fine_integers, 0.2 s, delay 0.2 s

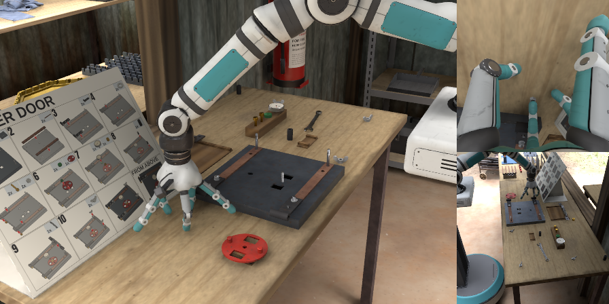R 636 309 20, 1 0 -100, 74 -67 1, 74, tips 0 -45 146, 110 -35 132, 26 36 147, -26 36 146, -113 -37 129. Base. Camera -25 1143 704, 48 -76 -44, -85 -52 -3
63563,30920,2024,28638,12761,103,7356,0,-4482,14638,10976,-3527,13210,2638,3649,14671,-2598,3613,14597,-11252,-3657,12915,0,0,0

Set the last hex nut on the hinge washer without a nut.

62606,31668,1781,28660,12783,95,7390,0,-4429,14643,11367,-3699,12787,2617,3630,14651,-2698,3613,14697,-11261,-3654,12906,-1,-2,0
